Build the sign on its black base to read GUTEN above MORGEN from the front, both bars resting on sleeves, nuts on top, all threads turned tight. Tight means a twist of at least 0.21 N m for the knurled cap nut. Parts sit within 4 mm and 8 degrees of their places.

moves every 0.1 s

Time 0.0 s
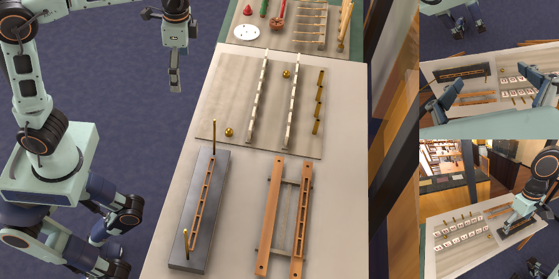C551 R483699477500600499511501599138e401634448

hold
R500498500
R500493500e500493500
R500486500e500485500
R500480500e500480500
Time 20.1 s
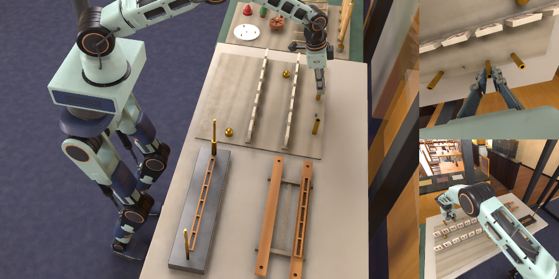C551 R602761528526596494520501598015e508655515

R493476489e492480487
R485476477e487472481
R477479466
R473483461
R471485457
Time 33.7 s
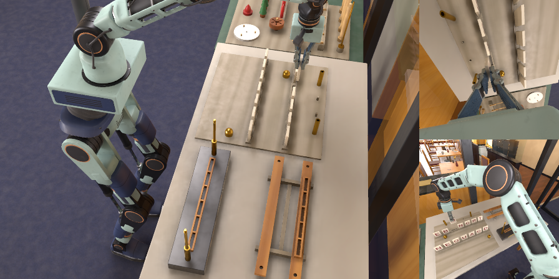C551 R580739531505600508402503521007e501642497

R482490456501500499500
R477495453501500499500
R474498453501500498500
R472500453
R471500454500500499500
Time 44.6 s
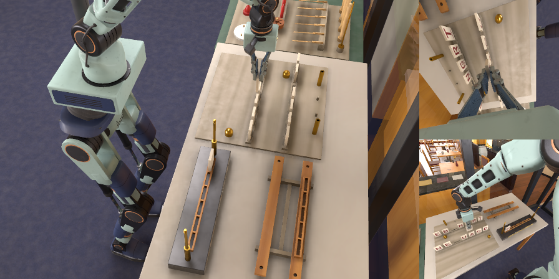C551 R543738513505600501402505522007e473617485

R482504447500500499500
R482503447500500499500
R481503449501500498500
R480503449
R480503449500499499500
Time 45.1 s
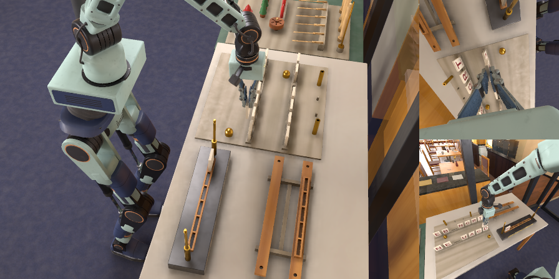C551 R532740485508600503403507522007e460614474

R481503448500499498500
R479504449500500498500
R479505450500500498500
R478507451500500499500
R476509451500500499500e477507476
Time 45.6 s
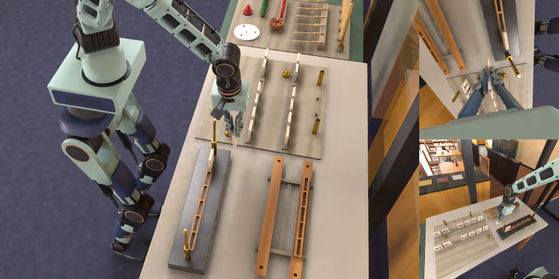C551 R521742458511599504403510521007e448615464

R474511452500500498500e476509476
R471516458500500498500e478509479
R467521467500500499500e481508482
R468522479e485506487
R474518491e490503494
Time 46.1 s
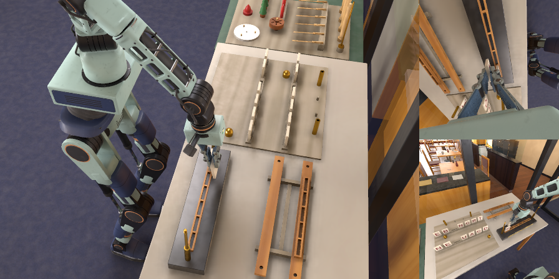C551 R504752438514599505403512520007e437620453

R483512499e495501498
R493505501500500500500e499499500
hold
R500500500
hold
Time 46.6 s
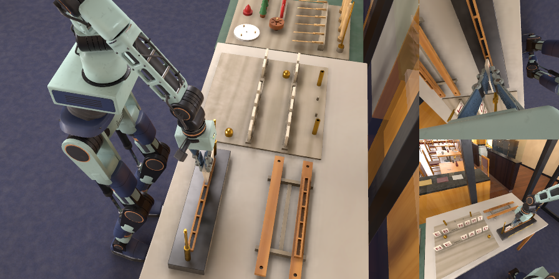C551 R500755438514599505403512520007e436620452

hold
R500503499
R500506499500500499500
R499505499
R498502499
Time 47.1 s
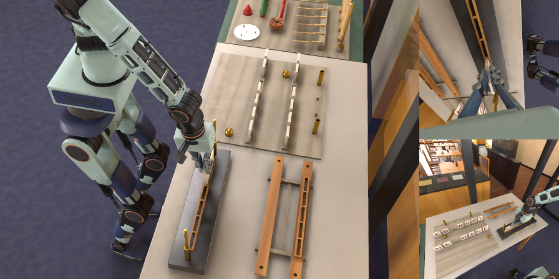C551 R500756438515599505403513520007e436621451

R498502499
R499501499
R500501500499500503500
R502502500498500505500
R504504501497501508500
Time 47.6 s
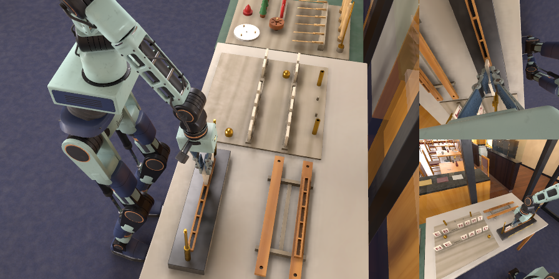C551 R500757438510599504402509520007e439621452

R505505501496501509500
R504505501496500508500
R503503501497500506500
R502501500
R501501500
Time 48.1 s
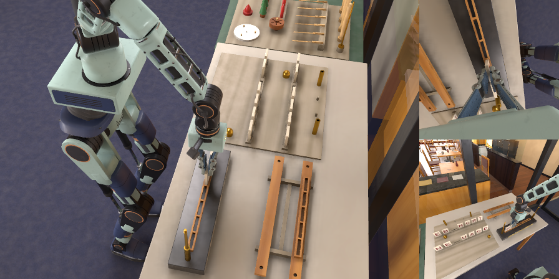C551 R502759438499600499402499521007e449622455

hold
hold
R500501500500499500519
hold
hold
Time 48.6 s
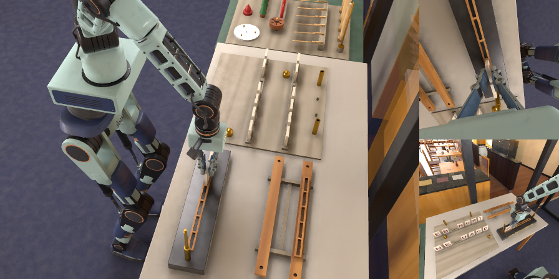C551 R502759438499600499402499520013e449622454

hold
hold
hold
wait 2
R500492500
R501484501
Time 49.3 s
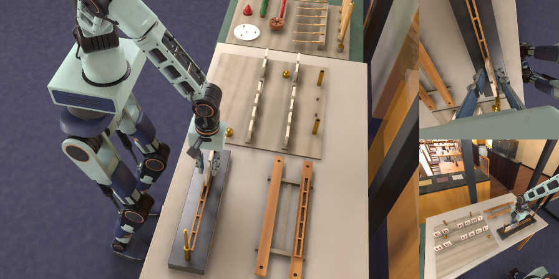C551 R502757438499600499402499520026e449621455

R504480503
R510482507
R521486514
R532489522501501500500
R539492528
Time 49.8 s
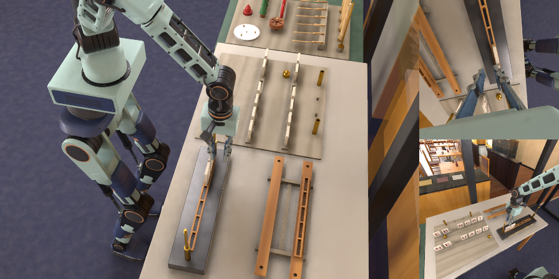C551 R513748446499600499402500521026e450618460

R543495532
R543498535
R542500535
R542503536
R541504537
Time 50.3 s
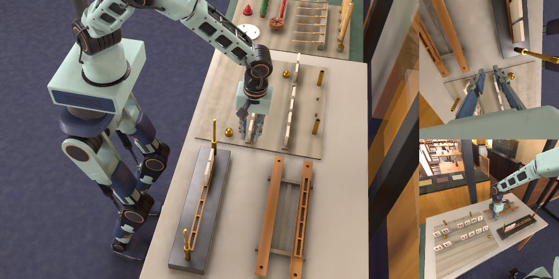C551 R536748464499600499402499521026e467623464

R540505536
R541505537500501500500
R540505537e531520513
R540505537e530521514
R540507534e530522516
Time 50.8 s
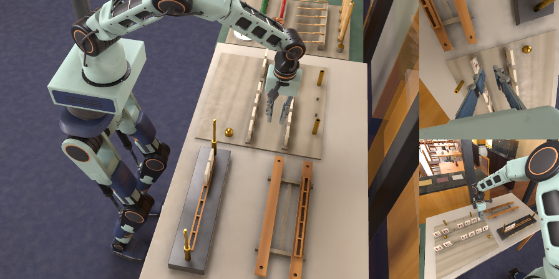C551 R559751484499600499402499522026e485634471

R538510531e529524517
R530513523e523522513
R520512515e516517509
R510507506
hold
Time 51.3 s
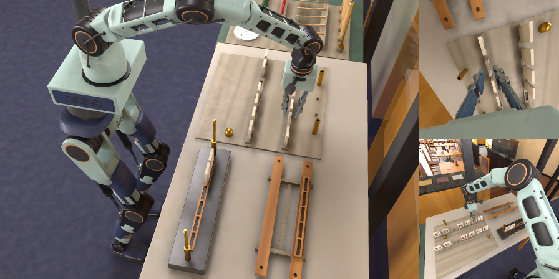C551 R571756493499600499402499522026e496644478

hold
hold
R500508501500500499500
R500516501
R499519500
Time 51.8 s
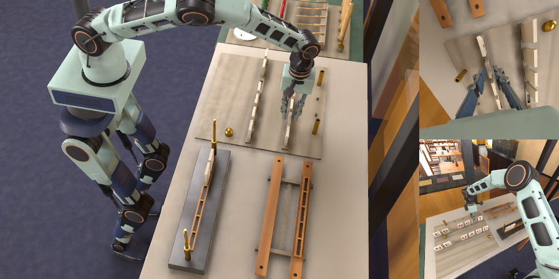C551 R570760493500600499402500522026e497645478

R500517499
R500510500
hold
hold
R500500500
R500500500500500500474
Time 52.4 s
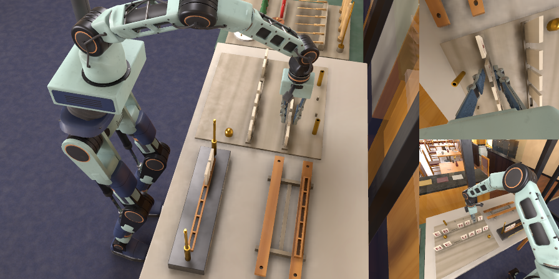C551 R571764493500600499402500522026e498648478

hold
R500500500
hold
hold
hold
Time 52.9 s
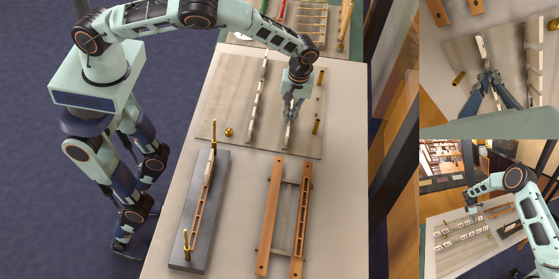C551 R571764493500600499402500522007e498648478

R500499500
R500492500
R500482500
R498468500500500499500
R495459499
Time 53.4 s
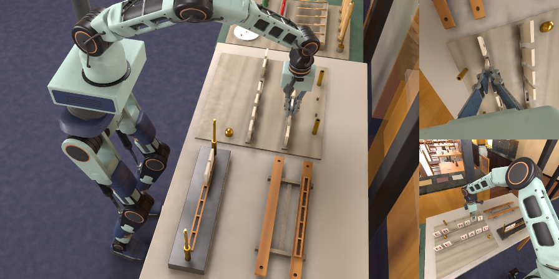C551 R570754493501600499402502522007e496643478

R486458497
R477465494500500499500
R467479485501500499500
R459491476501499499500
R458500469502499499500
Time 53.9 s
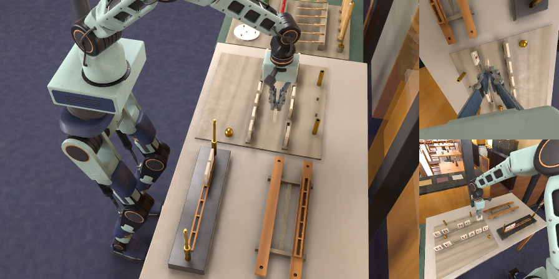C551 R556741487504600499402504521007e480626475

R459501465501500498500
R461501462501500498500
R462500461501500499500e466489483
R463500457501500499500
R466500457501499498500
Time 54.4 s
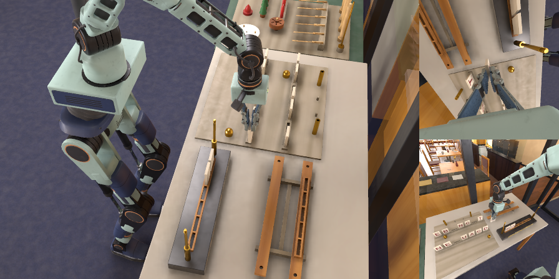C551 R532742464508600502403508521007e460618466

R468500456501499498500
R468500455501500499500
R469501454501500498500
R469504454
R469507455500500498500
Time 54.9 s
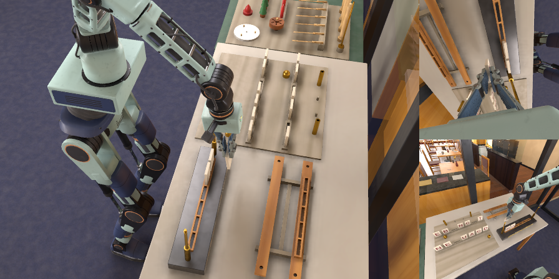C551 R516743442512599504403510520007e444617458

R470511457500500498500
R468517463500500498500
R467522470500500499500
R473522484
R480517495
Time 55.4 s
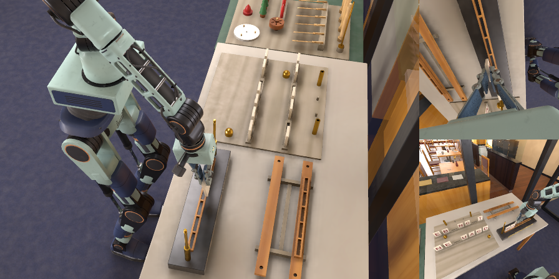C551 R499753425514599505403513520007e433623449

R490509501
hold
R499500500500500500500
hold
hold
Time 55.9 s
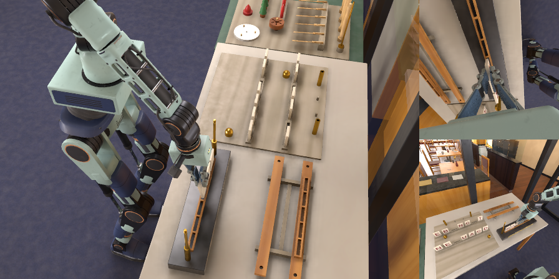C551 R497754425514599505403513520007e432623449

R500503500501500500500
R500506500
R499505500501500501500
R499502500
R499501499
